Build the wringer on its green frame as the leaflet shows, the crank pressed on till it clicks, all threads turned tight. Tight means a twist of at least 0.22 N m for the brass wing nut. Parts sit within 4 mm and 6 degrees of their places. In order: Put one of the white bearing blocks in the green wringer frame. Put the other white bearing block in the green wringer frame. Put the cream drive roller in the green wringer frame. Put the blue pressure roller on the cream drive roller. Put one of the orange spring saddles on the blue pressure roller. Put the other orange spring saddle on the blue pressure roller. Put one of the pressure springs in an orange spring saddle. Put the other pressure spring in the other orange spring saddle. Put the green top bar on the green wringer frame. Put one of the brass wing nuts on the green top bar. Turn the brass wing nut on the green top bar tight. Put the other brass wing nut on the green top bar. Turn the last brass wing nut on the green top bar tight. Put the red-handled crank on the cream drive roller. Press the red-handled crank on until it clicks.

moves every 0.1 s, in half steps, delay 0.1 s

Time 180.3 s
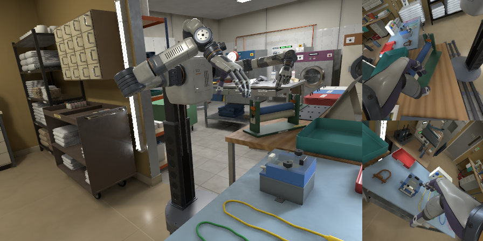C516 R542537445500600500574500432096t515488623i521606624m504606625r487607622l472604602e448521463 L656558609474596511538500592036t515478624i524428626m506427625r490460566l479461559e622522678

L552544554498462491500
L552544552499462489500
L550544551499462489500
L552544552499462489500
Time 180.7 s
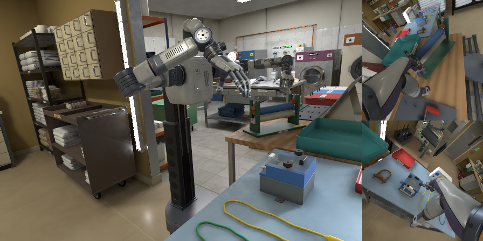C516 R542537445500600500574500432096t515488623i521606624m504606625r487607622l472604602e448521463 L667567620478597503512500599036t515478624i524428626m506427625r490460566l479461559e616522684

L552544554501462490500
L552544552501462490500
L552544552501462490500
L552544552503462490500
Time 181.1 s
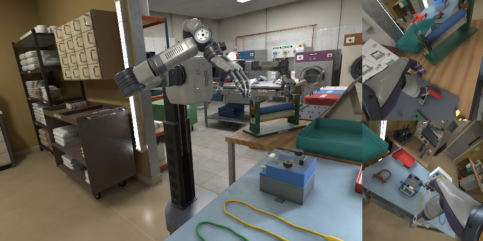C516 R542537445500600500574500432096t515488623i521606624m504606625r487607622l472604602e448521463 L678576630484599498485500599036t515478624i524428626m506427625r490460566l479461559e612521688

Re501500498 L554544552503462490500e492506508
L552544552505460491500
L553544550505462491500
L551544549505462491500
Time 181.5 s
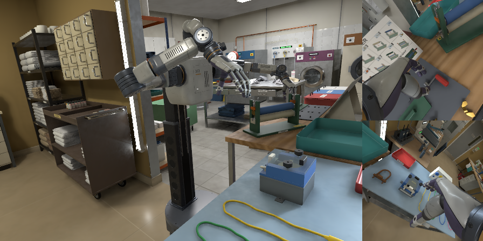C516 R542537445500600500574500432096t515488623i521606624m504606625r487607622l472604602e448521463 L689585641491600496459500591036t515478624i524428626m506427625r490460566l479461559e610522690

L551544549505462491500
L552544552507462491500
L549542547507464491500
L533528530504476493500
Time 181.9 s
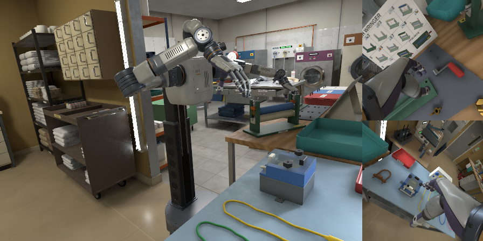C516 R542537445500600500574500432096t515488623i521606624m504606625r487607622l472604602e448521463 L700594651497600498436500577036t515478624i524428626m506427625r490460566l479461559e612522688

hold
hold
hold
hold
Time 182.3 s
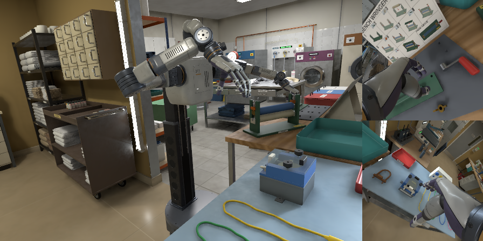C516 R543537445500600500574500432096t515488623i521606624m504606625r487607622l472604602e448521463 L704598655500600499428501570036t515478624i524428626m506427625r490460566l479461559e613523687

B500501500
B500509500
B501524500
B501540500
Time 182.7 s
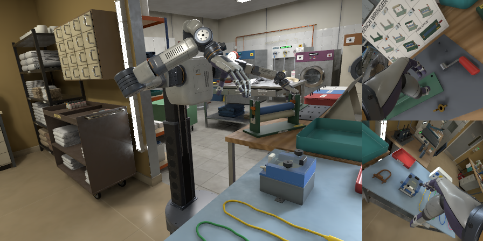C516 R543537445500600500574500432096t515488623i521606624m504606625r487607622l472604602e448521464 L704597656501600500429501570036t515478624i524428626m506427625r490460566l479461559e613523688

L506508508499500502500 B501551500
L508510510 B502555500
B502554499
B501545499
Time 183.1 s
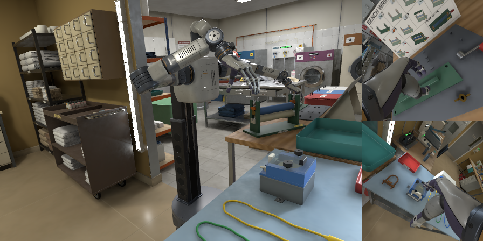C516 R557536460500600500574500432096t515488623i521606624m504606625r487607622l472604602e462521477 L718598670500600500429500570036t515478624i524428626m506427625r490460566l479461559e627523702

B501531500
B501514500
hold
hold
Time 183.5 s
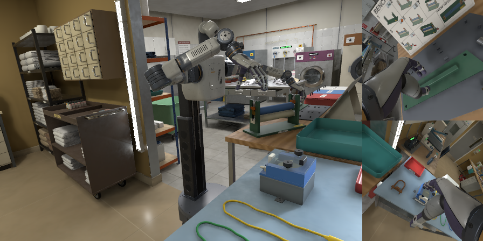C516 R567536471500600500574500432096t515488623i521606624m504606625r487607622l472604602e472521488 L729598681500600499429500570036t515478624i524428626m506427625r490460566l479461559e637523712

hold
hold
hold
hold
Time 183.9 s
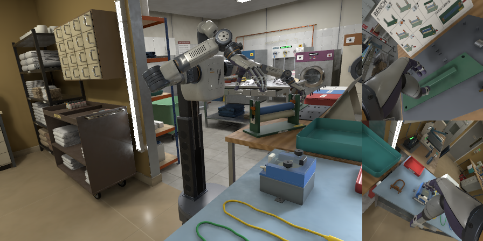C516 R566537469500600500574500432096t515488623i521606624m504606625r487607622l472604602e471521487 L727597679500600500429500570036t515478624i524428626m506427625r490460566l479461559e637523712

hold
hold
hold
hold
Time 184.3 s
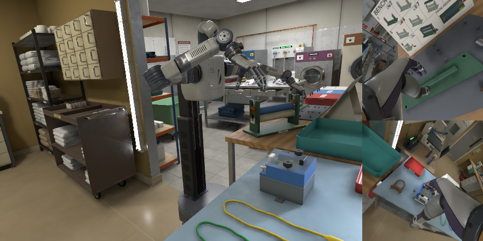C516 R566537469500600500574500432096t515488623i521606624m504606625r487607622l472604602e471521487 L728597679500600500429500570036t515478624i524428626m506427625r490460566l479461559e637523712

L501522502
L503542503500498500500
L502550501
L502542499
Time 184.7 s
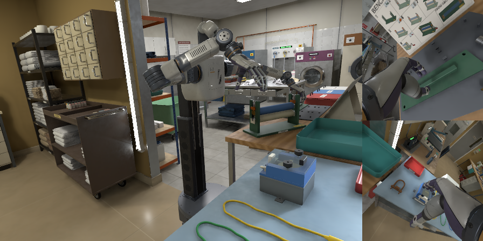C516 R566537470500600500574500432096t515488623i521606624m504606625r487607622l472604602e471521487 L728601680500600500428500570036t515478624i524428626m506427625r490460566l479461559e638524711

L500536500
L499528502
L499518502
hold
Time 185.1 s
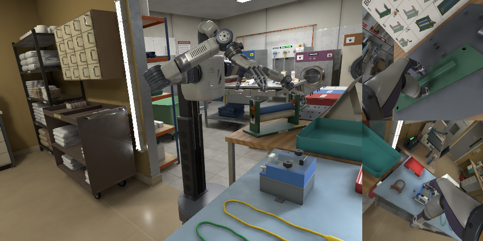C516 R566537469500600500574500432096t515488623i521606624m504606625r487607622l472604602e471521487 L728609680500600500428500570036t515478624i524428626m506427625r490460566l479461559e640526708

hold
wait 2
Lt500495500i500505500m500505500
hold
Lt500495500i500506500m500505500
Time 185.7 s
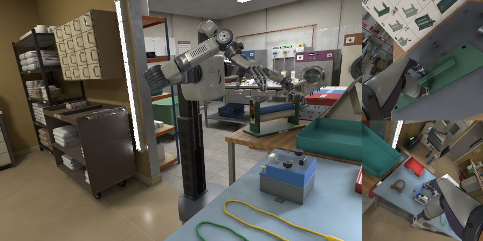C516 R566537469500600500574500432096t515488623i521606624m504606625r487607622l472604602e471521487 L728610680500600500428500570034t515477625i524429626m506428625r490460566l479461559e641526708

Lt500495500i500506500m500505500
Lt500496500i500506500m500505500
Lt500496500i500506500m500505500
Lt500496500i500506500m500505500
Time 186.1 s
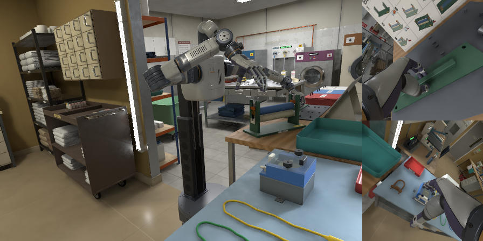C516 R566537469500600500574500432096t515488623i521606624m504606625r487607622l472604602e471521487 L728610680500600500428500570020t515471625i524437626m506435625r490460566l479461559e641526708

Lt500495500i500501500m500505500
Lt500495500m500505500
Lt500498499i499504499m500501500
Lt502479492i497514495m499509495r500500499l500500499
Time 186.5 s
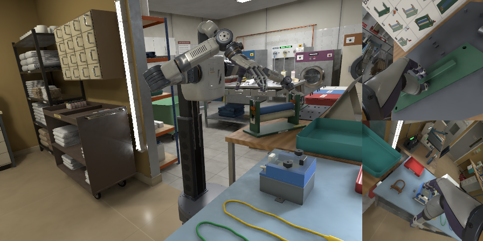C516 R566537469500600500574500432096t515488623i521606624m504606625r487607622l472604602e471521487 L728610680500600500428500569014t515468625i524439626m506440626r490460566l479461559e641526708

Lt505461480i496523490m499519489r500500497l500500497
L500498500t508451468i495528486m498524485
L499486498m497523486r500500497
L499472498t506451467m494523486r500500497l501499498
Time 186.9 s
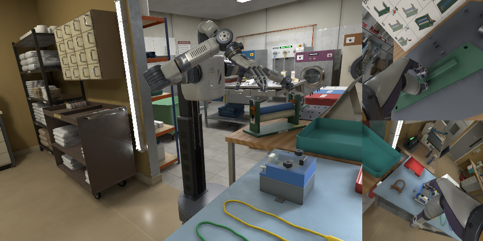C516 R566537470500600500574500432096t515488623i521606624m504606625r487607622l472604602e471521487 L728610680500600500428500569009t517466624i528442625m510442624r490460563l479461557e640526708

L500452500t507452469i493528486l501499498
L500438500i494530485m498525486r500500497l501499498
L500452500l500500498
Lm498525485r500499497l500500498
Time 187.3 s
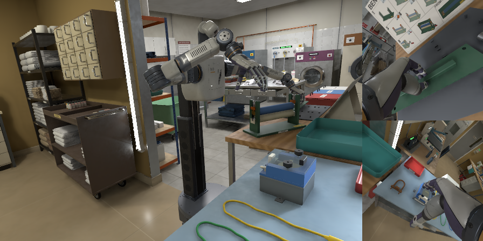C516 R566537470500600500574500432096t515488623i521606624m504606625r487607622l472604602e471521487 L728602680500600500428500570009t515465624i525441626m507441625r490460560l479460555e638524711

hold
L501498498r500499498l500499498
hold
L486480484500502500500
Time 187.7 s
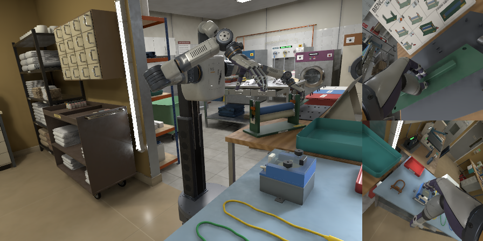C516 R566537470500600500574500432096t515488623i521606624m504606625r487607622l472604602e471521487 L728600680500600500428500570009t515465624i524441626m506441625r490459557l479459552e638523711

L462456456500506500500r499499499l500499499
L445434435500508500500
L437426427498510499500
L437424429498510501500
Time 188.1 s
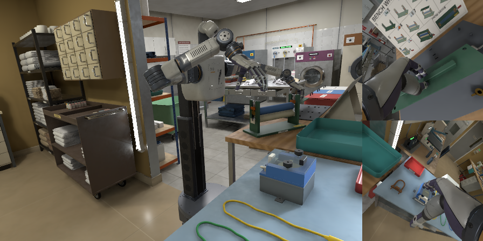C516 R566537470500600500574500432096t515488623i521606624m504606625r487607622l472604602e471521487 L722593673500600500430500572009t515465624i524441626m506441625r490458556l478458551e633521715

L437426427498510501500
L439428427499508502500e477494516
L439430427499508502500
L439426427498510499500
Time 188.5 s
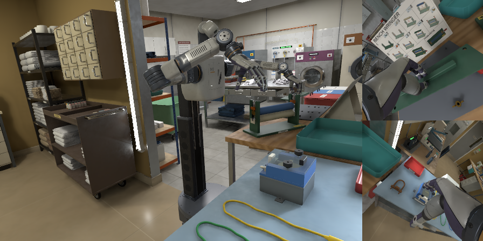C516 R566537470500600500574500432096t515488623i521606624m504606625r487607622l472604602e471521487 L710579658500600499435500576009t515465624i524441626m506441625r490458556l478458551e627518719

L439428427498510499500
L439428429499510502500
L439428429499510502500
L437432427498510501500
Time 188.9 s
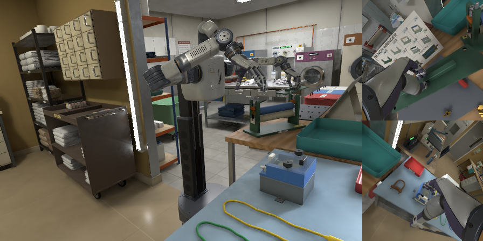C516 R566537469500600500574500432096t515488623i521606624m504606625r487607622l472604602e471521487 L698564643500600499440501580009t515465624i524441626m506441625r490458556l478458551e626517720

L438440425498510501500
L433454419499510502500
L430470416500508500500
L426484413498508499500
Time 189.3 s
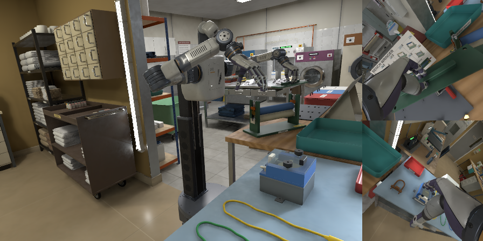C516 R566537470500600500574500432096t515488623i521606624m504606625r487607622l472604602e471521487 L685553628499600498446501584009t515465624i524441626m506441625r490458556l478458551e630518718

L425492411498510501500
L425496411499510502500
L425498411499510502500
L425498411498510501500
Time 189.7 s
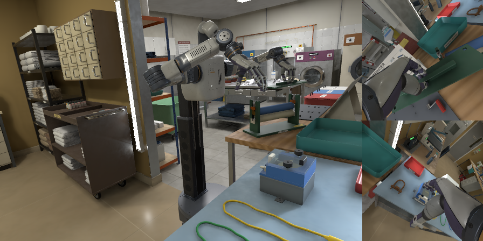C516 R566537470500600500574500432096t515488623i521606624m504606625r487607622l472604602e471521487 L670551610499600498451501587009t515465624i524441626m506441625r490458556l478458551e639521710

L423498410498510501500e561514423
L424496408498510499500e562512411
L423496410500510500500e560512402
L423498410500510500500e555510391
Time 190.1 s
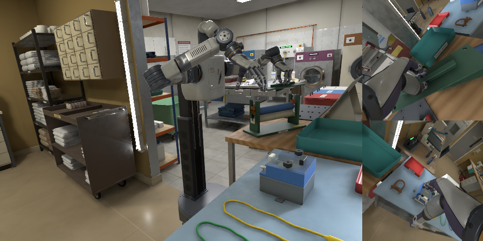C516 R566537470500600500574500432096t515488623i521606624m504606625r487607622l472604602e471521487 L655551591498600497458502591009t515465624i524441626m506441625r490458556l478458551e651524695

L425496411500508500500
L428504416498508499500
L433518426498508501500
L452520447498508501500
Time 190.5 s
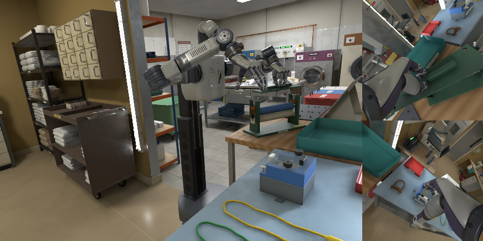C516 R566537469500600500574500432096t515488623i521606624m504606625r487607622l472604602e471521487 L640551573498600497463502593009t515465624i524441626m506441625r490458556l478458551e661527672

L478510475
hold
hold
hold
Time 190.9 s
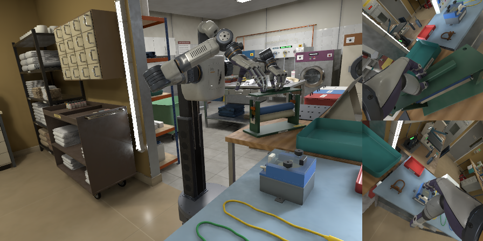C516 R566537469500600500574500432096t515488623i521606624m504606625r487607622l472604602e471521487 L634554566497600496466502594009t515465624i524441626m506441625r490458556l478458551e663529663

L500502500
L499508498502500501500
L499510498
L500508500
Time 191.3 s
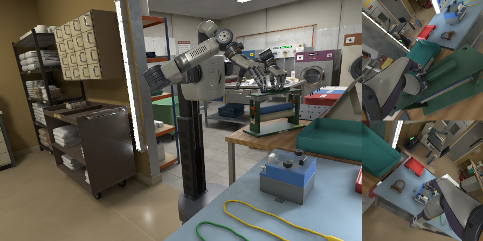C516 R566537469500600500574500432096t515488623i521606624m504606625r487607622l472604602e471521487 L634555566497600497466502594009t515465624i524441626m506441625r490458556l478458551e663529663

L501504502
L499502504t509453469i493530484m499525484r500499500
L500500500
L499502496
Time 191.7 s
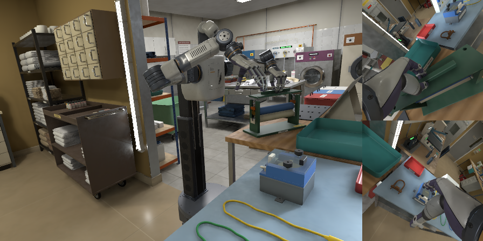C516 R566537469500600500574500432096t515488623i521606624m504606625r487607622l472604602e471521487 L634556566497600497466502594009t515465624i524441626m506441625r490458556l478458551e663530664

L501502496
L500504500
L499506502
L499510502
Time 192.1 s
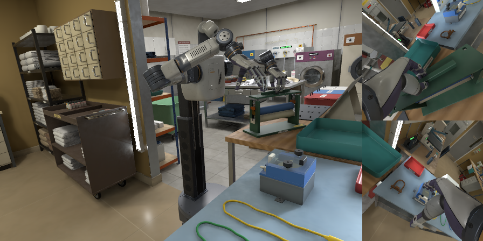C516 R566537469500600500574500432096t515488623i521606624m504606625r487607622l472604602e471521487 L634557566497600497466502594009t515465624i524442626m506441625r490457556l478458551e663530663

L500512500
L500512500
hold
hold
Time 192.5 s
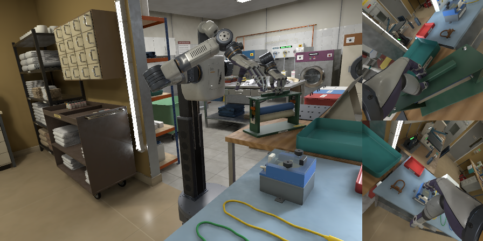C516 R566537469500600500574500432096t515488623i521606624m504606625r487607622l472604602e471521487 L634560566497600497466502594009t515465624i524442626m506441625r490457556l478458551e662532664

hold
L500500500t506462480i495523489m499519489
Lt502486495i498508497m500507497
Lt500501500i500499500m500499500
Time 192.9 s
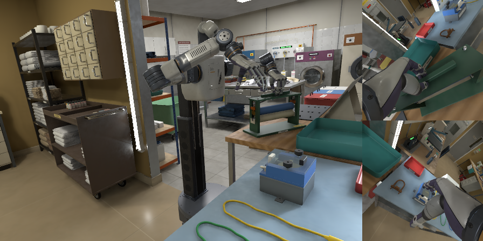C516 R566537469500600500574500432096t515488623i521606624m504606625r487607622l472604602e471521487 L634561566497600497466502594009t515465624i524441626m506441625r490457556l478458551e662532664

Lt500503500i501497500m500497500
Lt500504500i501495500m500495500
Lt500509500i500490499m500489500r500502503l500502503
Lt500507500i500492499m500493500r500502506l500501503
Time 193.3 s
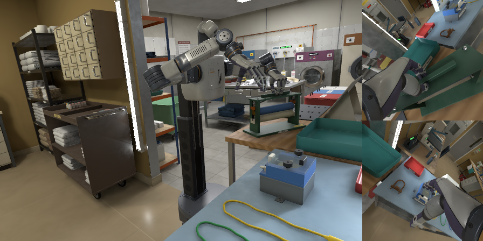C516 R566537469500600500574500432096t515488623i521606624m504606625r487607622l472604602e471521487 L634561566497600497466502594016t515469624i524438626m506438625r490457556l478458551e662532664

Lt500504500i499496500m500497500r500502506l501502506
L500498500r500500502l501500504
L500486500t500499500r500500502l500500503
L500472500r500500502l500500502
